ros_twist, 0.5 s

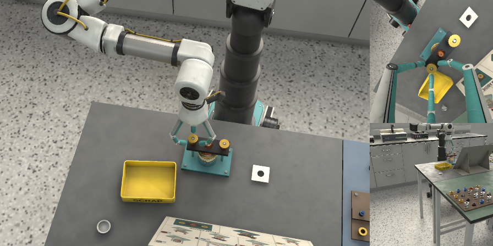R 381 -52 914, 0 0 -100, 96 28 0, 40, tips 0 -26 199, 23 13 199, -23 13 199. Base. Camera 943 132 2065, -46 -17 -87, -33 94 -1

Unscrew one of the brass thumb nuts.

twist: {linear: {x: 0.000, y: -0.001, z: 0.000}, angular: {x: 0.00, y: 0.01, z: -2.00}}
gripper: {position: 0.021}
thumb: {thumb_x: 0.000, thumb_y: 0.012, thumb_z: -0.002}
index: {index_x: -0.015, index_y: -0.008, index_z: -0.004}
middle: {middle_x: 0.012, middle_y: -0.007, middle_z: -0.004}
cmd_vel: {linear: {x: 0.000, y: 0.000}, angular: {z: 0.000}}
